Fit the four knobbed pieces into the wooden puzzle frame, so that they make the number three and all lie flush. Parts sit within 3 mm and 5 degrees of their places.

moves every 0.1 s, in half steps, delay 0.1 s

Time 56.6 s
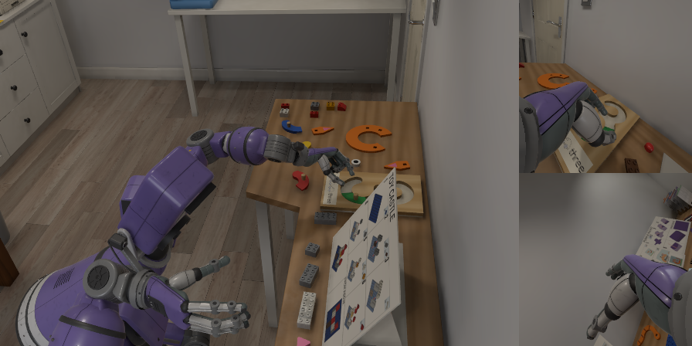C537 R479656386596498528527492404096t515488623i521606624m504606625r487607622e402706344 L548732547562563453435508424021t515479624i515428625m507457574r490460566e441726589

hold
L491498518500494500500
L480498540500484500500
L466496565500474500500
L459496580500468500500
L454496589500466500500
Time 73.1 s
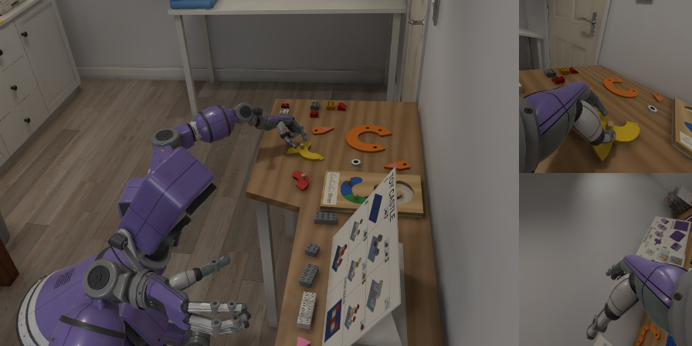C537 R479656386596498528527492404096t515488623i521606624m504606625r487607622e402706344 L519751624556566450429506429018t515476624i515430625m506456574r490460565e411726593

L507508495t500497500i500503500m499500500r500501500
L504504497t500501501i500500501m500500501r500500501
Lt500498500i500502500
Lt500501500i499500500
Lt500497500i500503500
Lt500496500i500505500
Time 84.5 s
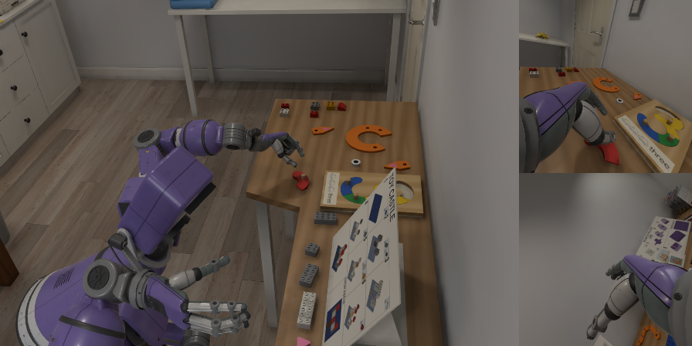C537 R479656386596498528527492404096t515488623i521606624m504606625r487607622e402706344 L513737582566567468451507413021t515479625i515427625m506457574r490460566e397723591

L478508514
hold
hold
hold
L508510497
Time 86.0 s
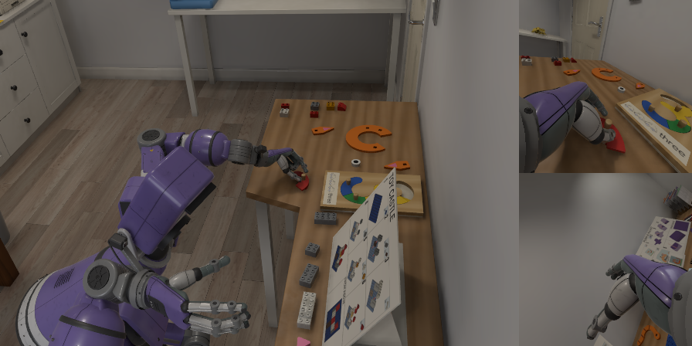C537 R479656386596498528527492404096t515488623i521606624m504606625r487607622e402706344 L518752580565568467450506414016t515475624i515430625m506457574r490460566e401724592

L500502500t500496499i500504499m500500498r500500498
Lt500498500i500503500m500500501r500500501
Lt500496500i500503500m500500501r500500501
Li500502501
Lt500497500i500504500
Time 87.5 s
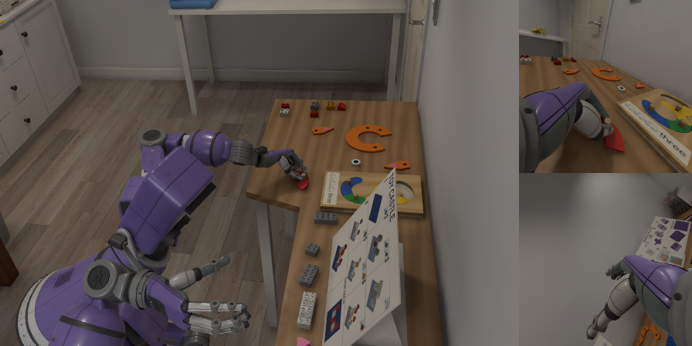C537 R479656386596498528527492404096t515488623i521606624m504606625r487607622e402706344 L518752580565568467450506414002t515466624i516440625m506456571r490460563e401724592

L500454500m500500497r500499497e504506501
L500444500
L500440500
L500456498500500502500
L500466500
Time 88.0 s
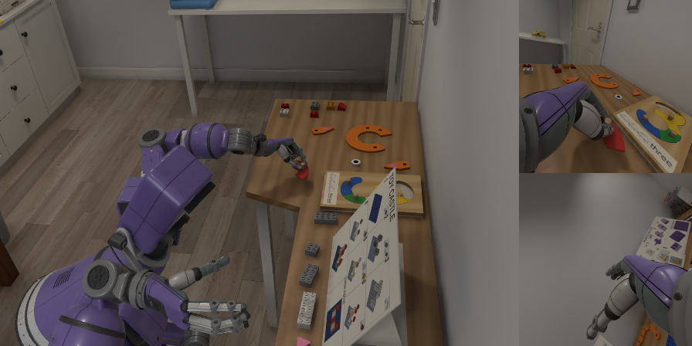C537 R479656386596498528527492404096t515488623i521606624m504606625r487607622e402706344 L518740579565568467450506414002t515465624i516440625m506456568r490459559e402724592

L500482500
hold
hold
hold
L519496495
L543494489500502500500
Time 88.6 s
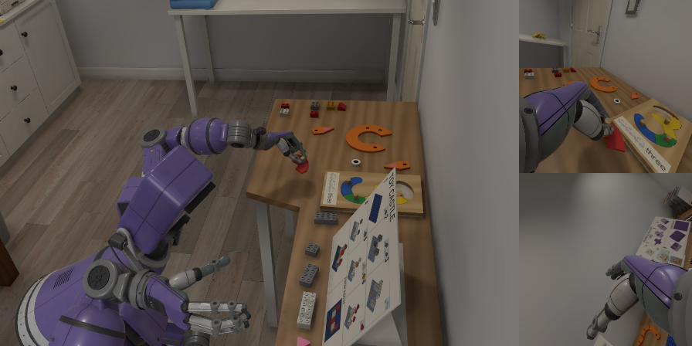C537 R479656386596498528527492404096t515488623i521606624m504606625r487607622e402706344 L518735579565569467450506414002t515465624i516440625m506456568r490459559e403724592

L570490480500502502500
L585488475500502502500
L595488472
L597490471500502500500
L597492473500502500500
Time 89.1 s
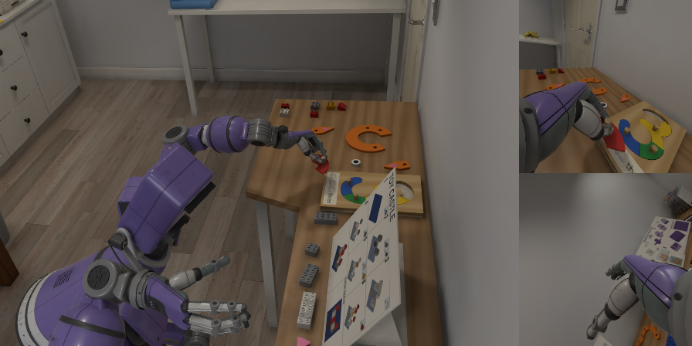C537 R479656386596498528527492404096t515488623i521606624m504606625r487607622e402706344 L536733574563569466448505415002t515465624i516440625m506456568r490459559e424723593

L595494474500502500500
L597498471500502500500
L597500471
L597504473500502500500e588496459
L595506474
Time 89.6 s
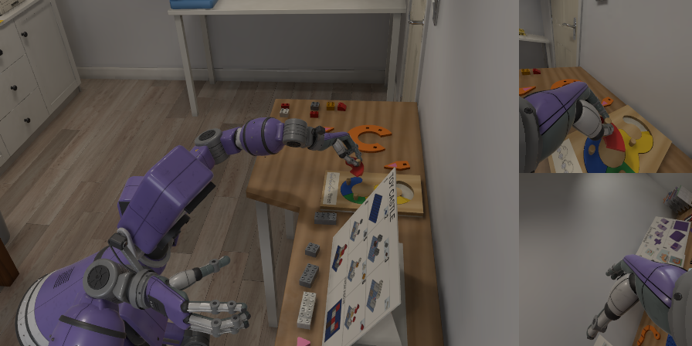C537 R479656386596498528527492404096t515488623i521606624m504606625r487607622e402706344 L562732566561570464446504416002t515465624i516440625m506456568r490459559e451724585

L597506473502502500500
L595510474
L593518474502502500500
L587526477
L564538483500500500500
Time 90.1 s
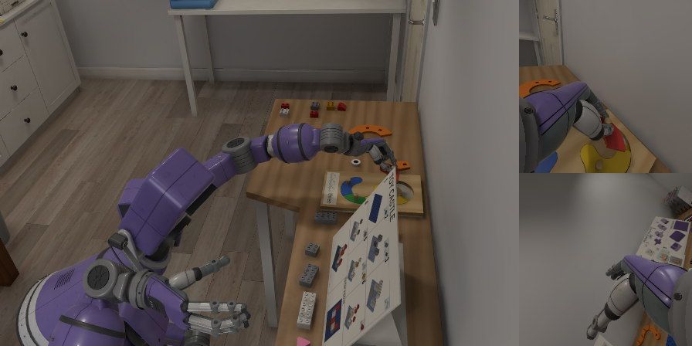C537 R479656386596498528527492404096t515488623i521606624m504606625r487607622e402706344 L587735558559571462443503418002t515465624i516440625m506456568r490459559e473724569

L535544492e527510467
L516540499e508508488
L504528501
L500516502
hold
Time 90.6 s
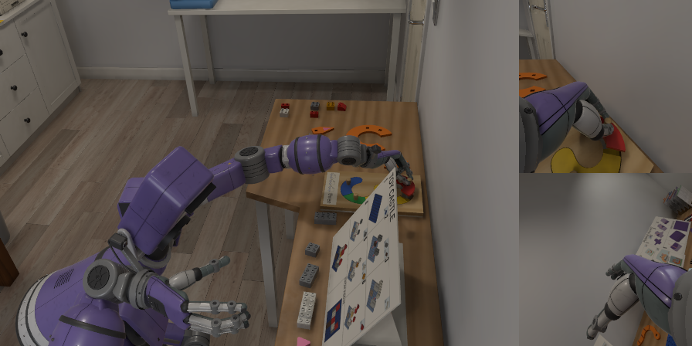C537 R479656386596498528527492404096t515488623i521606624m504606625r487607622e402706344 L597745555559571462443503418002t515465624i516440625m506456568r490459559e480726561

hold
hold
L500504500
L498506502500502500500
L498506502
L500506500
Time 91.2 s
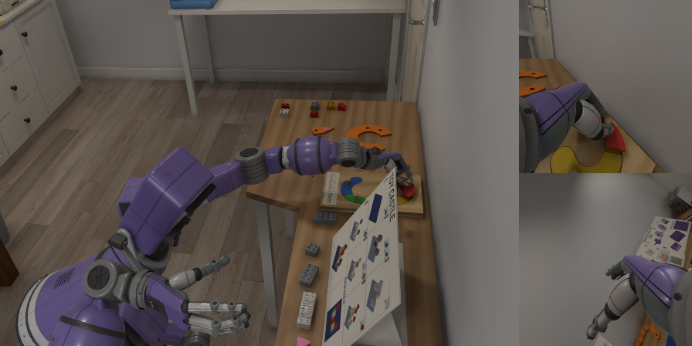C537 R479656386596498528527492404096t515488623i521606624m504606625r487607622e402706344 L597746555559571462443503418002t515465624i516440625m506456568r490459559e480726561

L502508498498500500500
L500508500
L498506502500494500500
L498504502500490500500
L500506500
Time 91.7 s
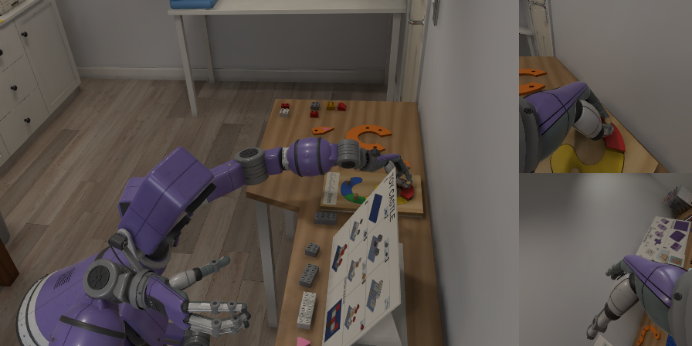C537 R479656386596498528527492404096t515488623i521606624m504606625r487607622e402706344 L596748555560571462444503417002t515466624i516440625m506456568r490459559e479727561

L500508500
L500510500500502500500
L498510500500504500500
L498508500
hold
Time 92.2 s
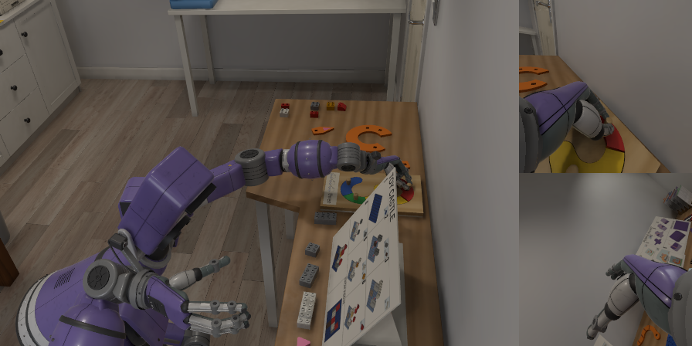C537 R479656386596498528527492404096t515488623i521606624m504606625r487607622e402706344 L596750555560571463445503417002t516465624i516440625m506456568r490459559e479728562

hold
L500494500t499497499i500503499m500500499
L500486500
L502478500t500497499m500500501r500500501
L500480500500500498500m500500501
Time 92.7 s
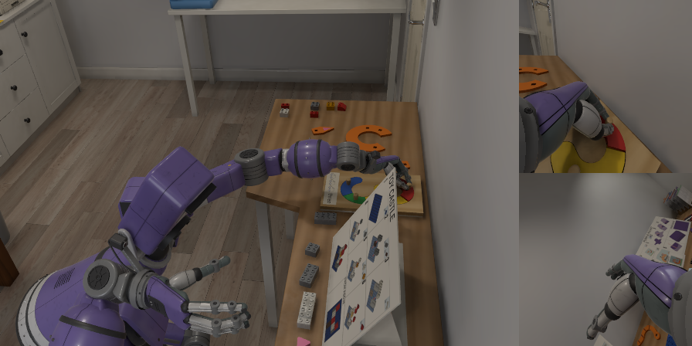C537 R479656386596498528527492404096t515488623i521606624m504606625r487607622e402706344 L596749555560571463445503417002t515465624i516440625m506456567r490459559e479728562

L498490500492504489500
L494500503486506478500
L495504505489504482500
hold
hold
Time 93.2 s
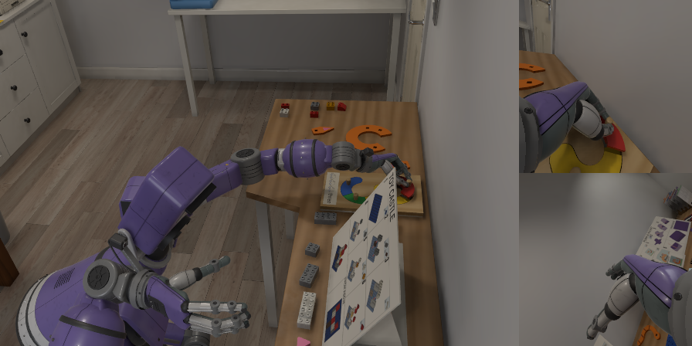C537 R479656386596498528528492404096t515488623i521606624m504606625r487607622e402706344 L596746556566561456443503418002t515465624i516440625m507456568r490459560e476730566

hold
L500502500498500502500
L500504500497502505500
L500504500
L500504500
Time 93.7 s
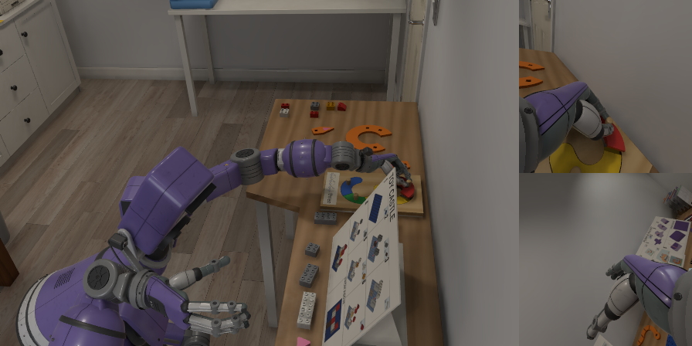C537 R479656386596498528527492404096t515488623i521606624m504606625r487607622e402706344 L596747555565561455442501418002t515465624i516440625m507456568r490459560e476730565

L500506500
L500508500500498500500
L498508502500494500500
L498506502500490500500
L498506502
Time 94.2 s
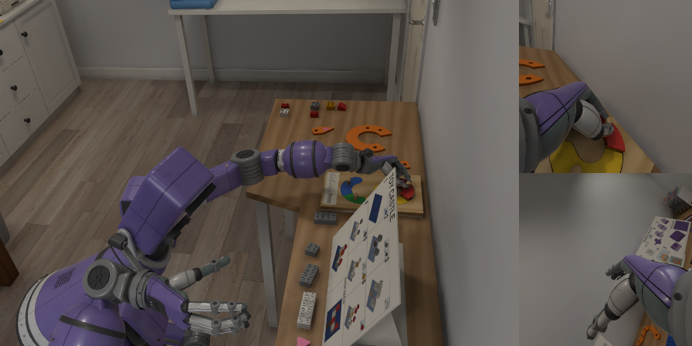C537 R479656386596498528527492404096t515488623i521606624m504606625r487607622e402706344 L596748556565561456444501417002t515465624i516440625m507456568r490459560e476731565

L500508500
L500510500500502500500
L500508498500504500500
L500506500
hold
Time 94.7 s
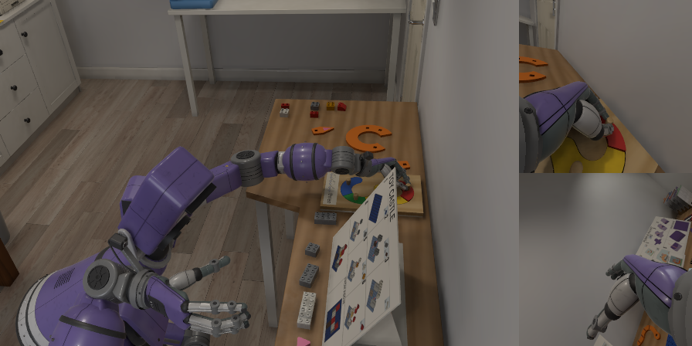C537 R479656386596498528527492404096t515488623i521606624m504606625r487607622e402706344 L596750556566561457445501417002t515465624i516440625m507456568r490459560e476732566

hold
hold
Lt500499500i500502500
Lt500501500i500501500
Li500499500
Lt500502500i500498500
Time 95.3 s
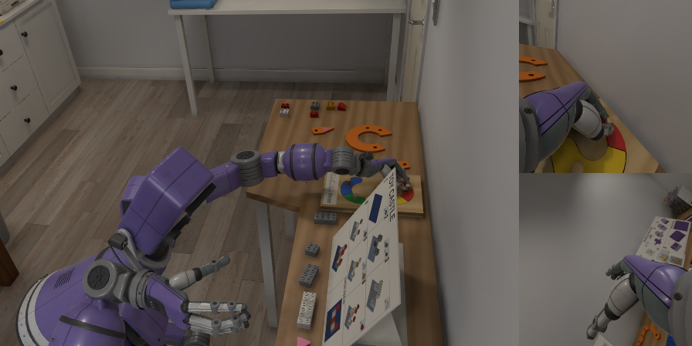C537 R479656386596498528527492404096t515488623i521606624m504606625r487607622e402706344 L596751556566561457445501417003t515466624i516440625m507456568r490459560e476732566

Lt500502500i500497500
Lt500503500
Lt500504500i499497500m500500502r500501502
Lm500501504r500501504
Lr500501504
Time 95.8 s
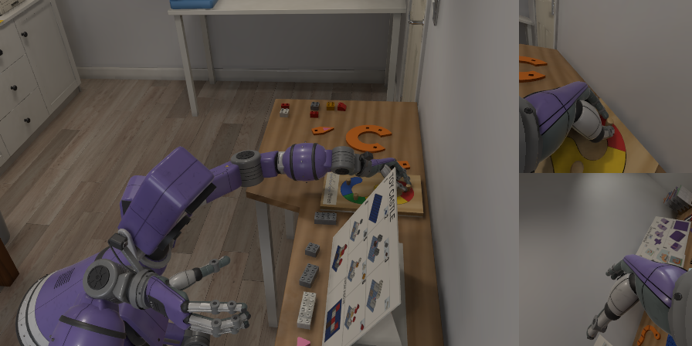C537 R479656386596498528527492404096t515488623i521606624m504606625r487607622e402706344 L596751556566561457445501417009t515470624i515436625m507456569r490459561e476732566

Lt500501500i500499500m500501503r500500503
L500492500t500505500i500496500m500500502r500500502
L500480500i500496500
L491460497t500506500i500495500m500499502e495478507
L477440494t500509500i500491500e485472519
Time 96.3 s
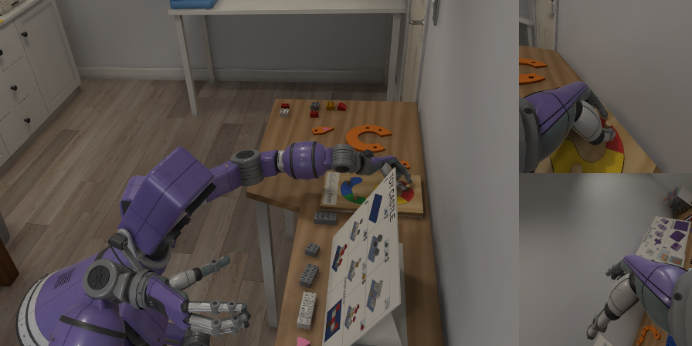C537 R479656386596498528527492404096t515488623i521606624m504606625r487607622e402706344 L596748556566561456445501417016t515475624i515432625m507457573r490460565e476731566

L462428492t500513500i500487500e476472526
L454428490t500513500i500487500e470474529
L449428488
L447430487
L447432485
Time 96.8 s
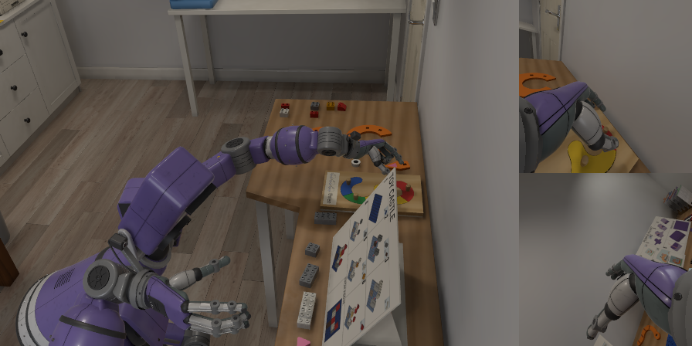C537 R479656386596498528527492404096t515488623i521606624m504606625r487607622e402706344 L584729553566561457445501417039t515490624i515416625m507456575r490460566e470724572

L445432485
L451440488
L462454492
L477472494
L489486498
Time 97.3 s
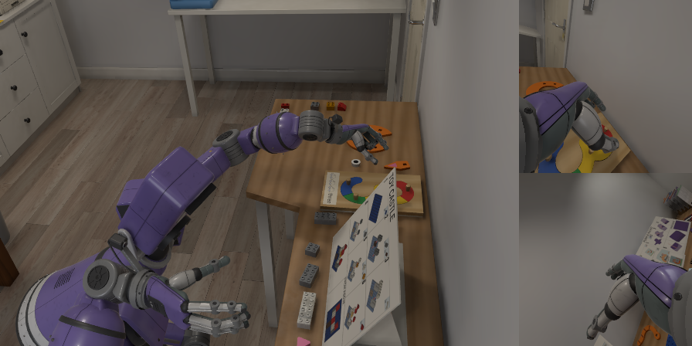C537 R479656386596498528527492404096t515488623i521606624m504606625r487607622e402706344 L571714550566561457445501417040t515491624i515416625m507456575r490460566e464720577

hold
hold
hold
hold
hold
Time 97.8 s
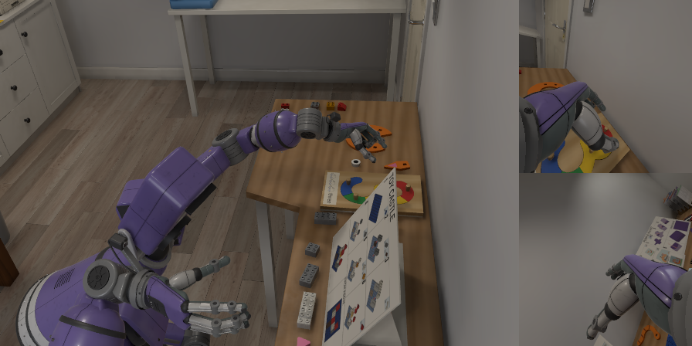C537 R479656386596498528527492404096t515488623i521606624m504606625r487607622e402706344 L571713550566561457445501417040t515491624i515416625m507456575r490460566e464719577

hold
hold
hold
hold
hold
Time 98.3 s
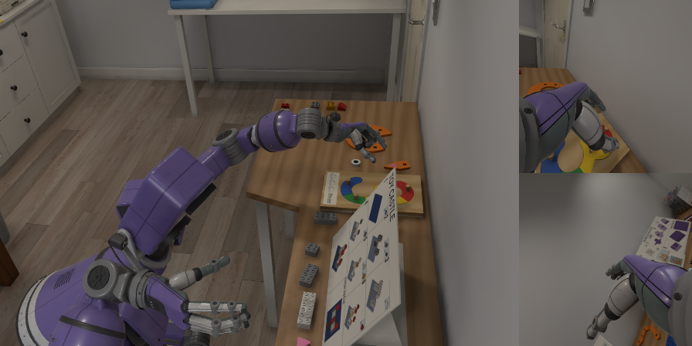C537 R479656386596498528527492404096t515488623i521606624m504606625r487607622e402706344 L571713550566561457445501417040t515491624i515416625m507456575r490460566e464719577

done
